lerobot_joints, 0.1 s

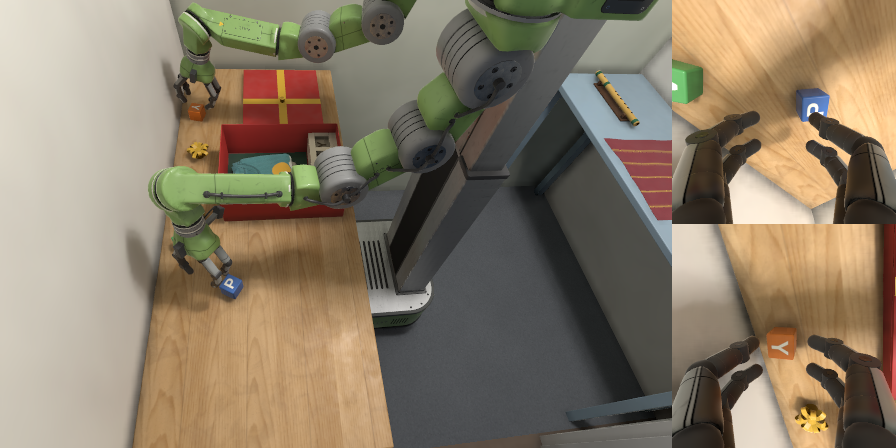R joints 10 18 34 44 148 100 -28, 638 -303 74, 20 -5 -98, -95 21 -21, 53, tips 18 -35 147, 18 34 147, -18 34 146, -18 -34 146. L joints 5 19 25 57 125 126 92, 573 290 78, -4 18 -98, -81 57 14, 54, tips 18 35 147, 18 -35 146, -18 -35 146, -18 35 146. Torso joints 779. Base. Camera 398 689 894, -14 -52 -84, -99 11 10
{"right_j1.pos": 10.3, "right_j2.pos": 17.8, "right_j3.pos": 33.6, "right_j4.pos": 44.3, "right_j5.pos": 148.3, "right_j6.pos": 100.2, "right_j7.pos": -28.5, "right_grip.pos": 42, "right_thumb_x.pos": 18.4, "right_thumb_y.pos": -34.5, "right_thumb_z.pos": 147.0, "right_index_x.pos": 18.4, "right_index_y.pos": 34.5, "right_index_z.pos": 146.6, "right_middle_x.pos": -18.4, "right_middle_y.pos": 34.3, "right_middle_z.pos": 146.4, "right_ring_x.pos": -18.4, "right_ring_y.pos": -34.4, "right_ring_z.pos": 146.4, "left_j1.pos": 5.5, "left_j2.pos": 18.8, "left_j3.pos": 24.7, "left_j4.pos": 56.5, "left_j5.pos": 124.8, "left_j6.pos": 126.2, "left_j7.pos": 92.5, "left_grip.pos": 43, "left_thumb_x.pos": 18.4, "left_thumb_y.pos": 34.8, "left_thumb_z.pos": 146.6, "left_index_x.pos": 18.4, "left_index_y.pos": -35.0, "left_index_z.pos": 146.4, "left_middle_x.pos": -18.4, "left_middle_y.pos": -35.1, "left_middle_z.pos": 146.2, "left_ring_x.pos": -18.4, "left_ring_y.pos": 35.0, "left_ring_z.pos": 146.4, "t1.pos": 779.2, "forward.pos": 0.0, "left.pos": 0.0, "turn_left.pos": 0.0}

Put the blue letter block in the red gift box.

{"right_j1.pos": 10.2, "right_j2.pos": 21.3, "right_j3.pos": 31.4, "right_j4.pos": 41.4, "right_j5.pos": 148.7, "right_j6.pos": 99.6, "right_j7.pos": -28.1, "right_grip.pos": 42, "right_thumb_x.pos": 18.4, "right_thumb_y.pos": -34.8, "right_thumb_z.pos": 146.5, "right_index_x.pos": 18.4, "right_index_y.pos": 34.1, "right_index_z.pos": 146.6, "right_middle_x.pos": -18.4, "right_middle_y.pos": 34.0, "right_middle_z.pos": 146.3, "right_ring_x.pos": -18.4, "right_ring_y.pos": -34.1, "right_ring_z.pos": 146.4, "left_j1.pos": 7.6, "left_j2.pos": 16.1, "left_j3.pos": 27.0, "left_j4.pos": 57.1, "left_j5.pos": 123.2, "left_j6.pos": 131.1, "left_j7.pos": 88.9, "left_grip.pos": 43, "left_thumb_x.pos": 18.4, "left_thumb_y.pos": 34.9, "left_thumb_z.pos": 146.6, "left_index_x.pos": 18.4, "left_index_y.pos": -35.3, "left_index_z.pos": 146.4, "left_middle_x.pos": -18.4, "left_middle_y.pos": -35.4, "left_middle_z.pos": 146.3, "left_ring_x.pos": -18.4, "left_ring_y.pos": 35.4, "left_ring_z.pos": 146.4, "t1.pos": 779.1, "forward.pos": -0.1, "left.pos": 0.2, "turn_left.pos": 0.0}
